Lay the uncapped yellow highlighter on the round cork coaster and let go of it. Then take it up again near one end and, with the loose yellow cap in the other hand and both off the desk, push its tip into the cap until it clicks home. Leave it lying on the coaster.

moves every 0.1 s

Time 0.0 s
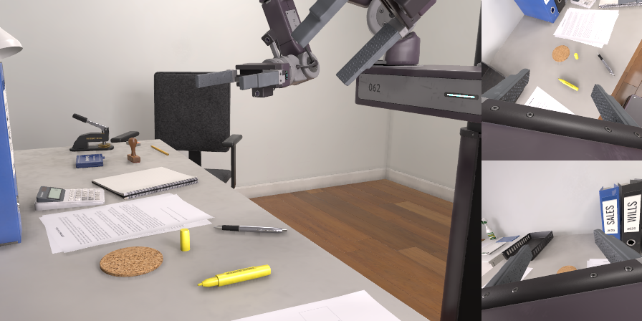C513 R487514470432507427427501568110e518448524 L524504405434573515563543565110e610410416

R501499500 L501499500
R501501500 L501501500
R501506500e500506500 L501506500e500506500
R501512500e500512500 L501512500e500513500
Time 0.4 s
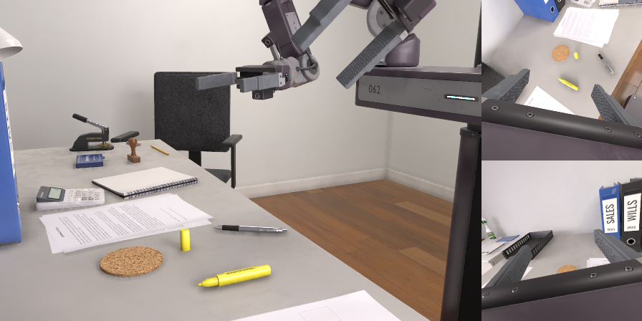C513 R487516470432507427427501568110e518449524 L524506405434573515563543565110e609410416

R501517499e500518499 L501518500e500519500
R500522499e499523500 L500522500e498521499
R500525500e498527501 L501526500e496522498
R501524500e498525501 L501525500e497521498
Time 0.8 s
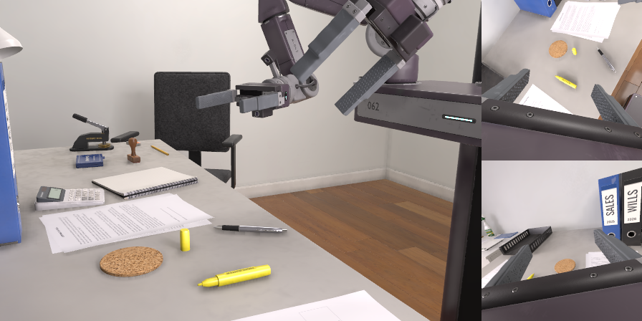C513 R487526470432507427427501568110e518459524 L524516405434573515563543565110e608419416

R501521500e499522500 L501522499e499521499
R501520500e500521500 L501520499e500521500
R501518500e501519500 L501518500e502521501
R501519500e501519500 L501518500e501521501
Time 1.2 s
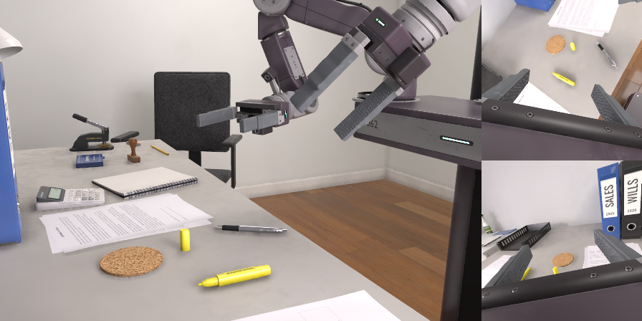C513 R487535470432507427427501569110e518468524 L524525405434573515563543565110e608428415

R501520500e500520500 L501520500e500521500
R501520499e500521500 L500521500e499521500
R500520499e500520499 L500520500e500521500
R500520500e500521500 L501520499e500521500
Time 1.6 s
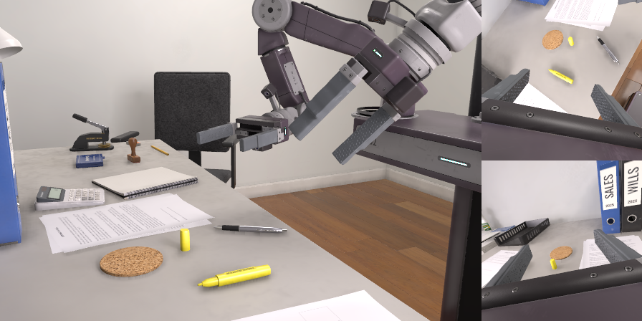C513 R486544470432507427427501568110e517477524 L524534405434573515563543565110e608437415

R501519500e501520500 L501519500e501521500
R501519500e501520500 L501520500e501521500
R501521500e500521500 L501521500e500521500
R501520500e500520500 L501520500e501521500
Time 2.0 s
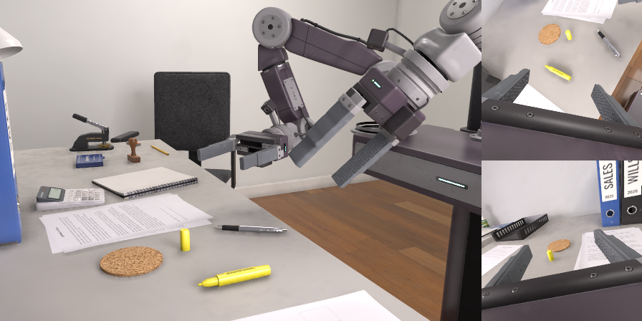C513 R487553470432507427427501568110e518486524 L524543405434573515563543565110e608446415

R501515500e503515499 L501515500e504520502
R501508500e504508499 L501508500e505515503
L501503500
hold
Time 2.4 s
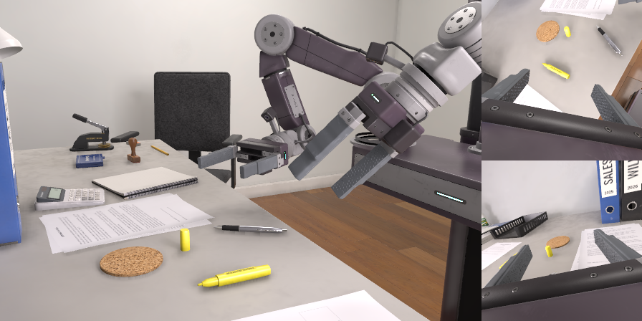C513 R487556470432507427427501569110e519490524 L524546405434573515563543565110e610452416

hold
hold
hold
R498501494503498499500 L497503500502495497500
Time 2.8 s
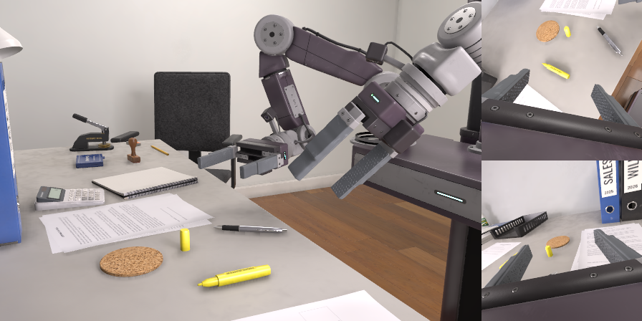C513 R487556470432508427427501568110e519490524 L524546405434574515562543566110e610452416

R495502489506496497500 L493507501504490494500
R494502485508495495500 L490511502504487493500
R495502483509494494460 L490512503504485493500
R495502482510494494460 L490511502504484495500
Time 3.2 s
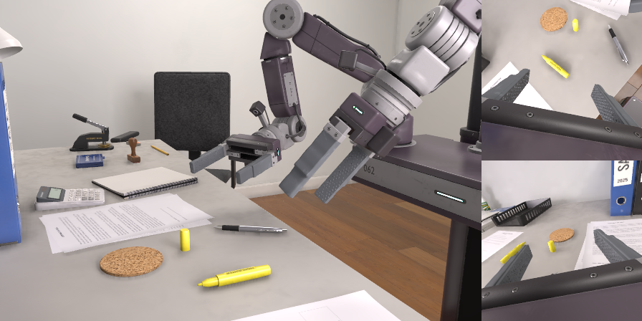C513 R484558463439521423422499562110e523481517 L519551406440579507552532579110e605453416

R495502483511494494460 L489511502504483496460
R495503483510494494460 L489511502504482497460
R495504483510494494471 L489510502504482499460
R494504483510494495500 L489509501504482500472
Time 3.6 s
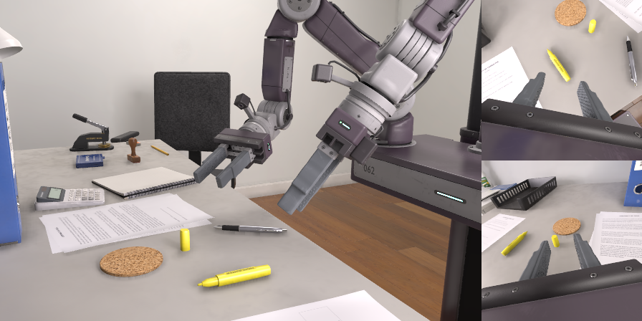C513 R481559456449538423416498554043e529472509 L514556407442581496530525592045e598454417

R495503484510494495500 L490509501504483500500
R496504484510494495500 L490510501503483502500
R496505484510494494500e507494487 L489509501503483504500e483506505
R496506484510494494500 L490510500504483505500
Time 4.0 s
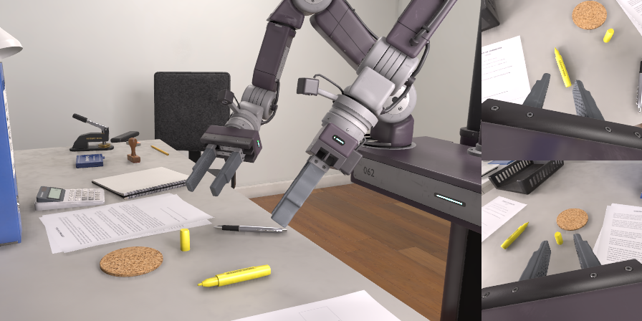C513 R479561448460552425411497546043e534469503 L510560407442580486506522597042e592458419

R495507484510494494500 L486509502506482507500
R496511485510494494500 L488512502506483507500
R496510486510494495500 L490510500505484507500
R498510489509494495500 L491509499506484508500
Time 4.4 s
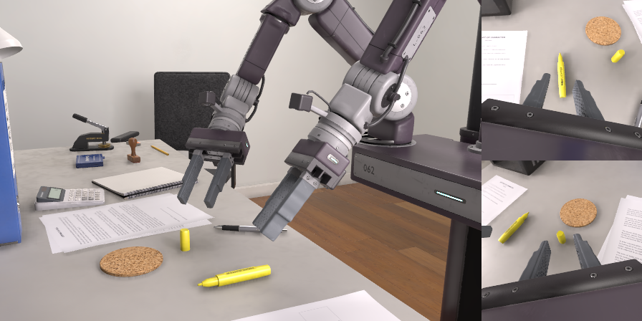C513 R476566442471566431407499537043e533469497 L504566408439576477479513597042e582461421

R499510492507495496500 L491509498507484509500
R500507496504498498500 L492509498506486509500
L494508498505488508500
R501499500501500500500 L497504498504493505500
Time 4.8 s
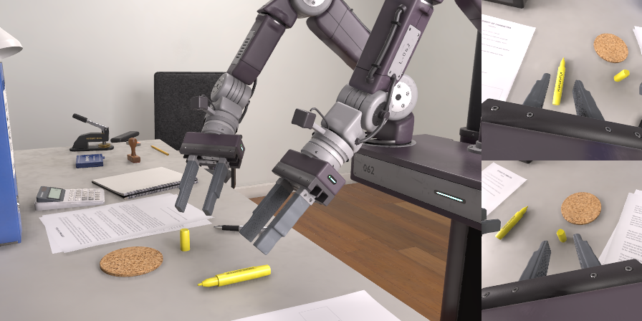C513 R476569441476571433406500534043e532471495 L501570407436571471460501592042e576465424

hold
hold
L501500500
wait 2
L502499500
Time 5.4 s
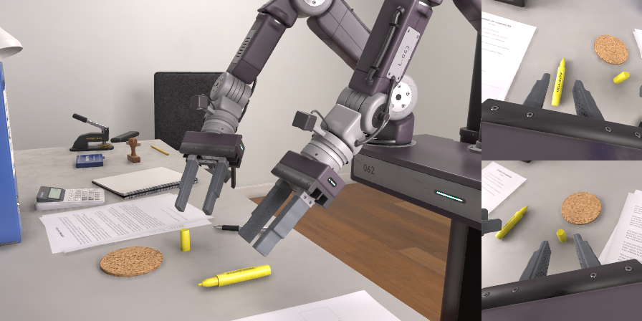C513 R476569441476571434406500534043e532471495 L501570407435571472460500592042e575465424

R502499500
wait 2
L501499500
hold
R500502497 L499502499
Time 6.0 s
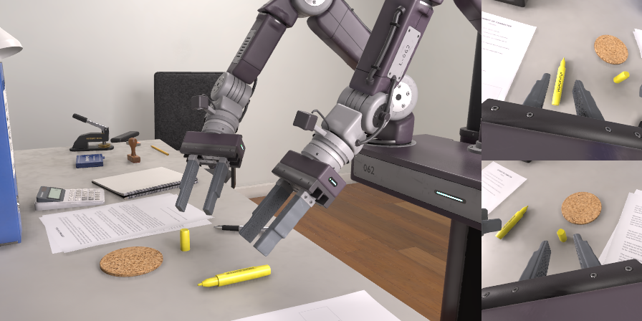C513 R476569441476571434406500534043e532471495 L501570407435571472460500592042e575465424

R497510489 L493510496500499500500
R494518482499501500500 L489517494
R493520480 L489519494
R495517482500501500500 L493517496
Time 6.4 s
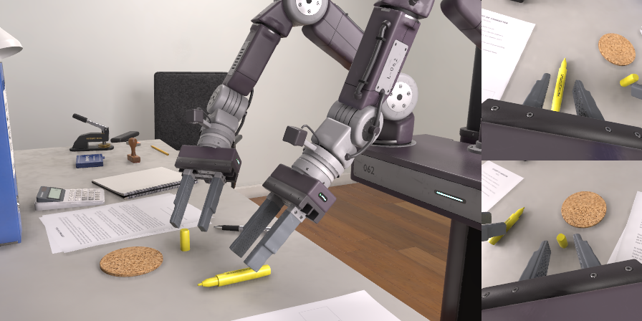C513 R474575434476570433406500535043e527476491 L497576405436571471459500591042e569470423

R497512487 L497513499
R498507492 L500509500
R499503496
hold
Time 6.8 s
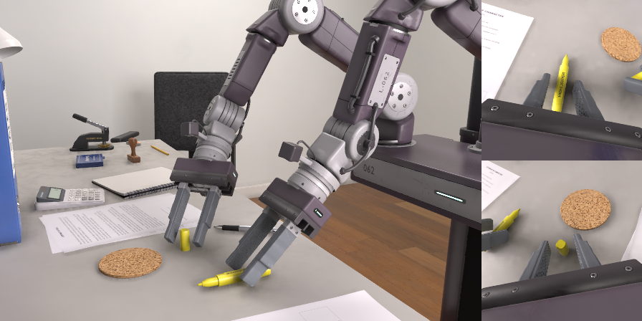C513 R472579430475571434406500535043e525480488 L496581404436571471459500591042e565474423

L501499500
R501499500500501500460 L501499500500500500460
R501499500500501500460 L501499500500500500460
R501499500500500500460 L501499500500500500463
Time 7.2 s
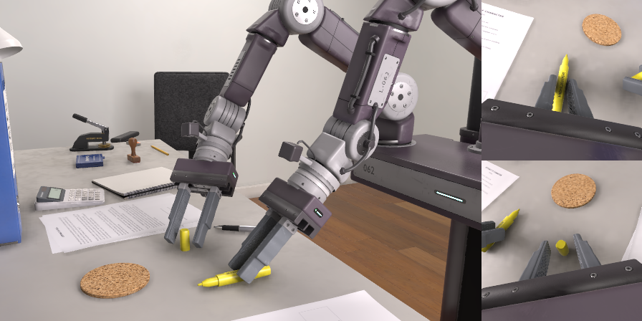C513 R472579430475571434407501536041e525480488 L496580404436571471459500591014e565474423

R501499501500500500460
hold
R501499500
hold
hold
